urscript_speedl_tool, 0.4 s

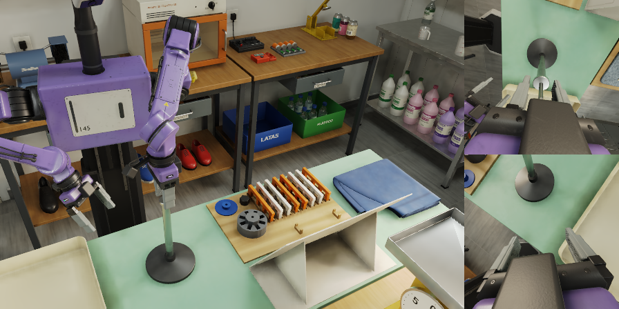R -361 876 847, 53 83 -17, -32 1 -95, 94. L -152 731 782, 0 100 0, 50 0 -87, 46. Base. Camera 1006, 2 60 80, 100 -3 0

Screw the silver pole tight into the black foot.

speedl(in_tool([0.000, 0.000, 0.000, 0.00, 0.00, 0.00]), a=5) # right
rq_move(0) # right
speedl(in_tool([0.001, -0.001, 0.002, 0.00, 0.00, 0.00]), a=5) # left
rq_move(173) # left
set_base([0.000, 0.000, 0.000])
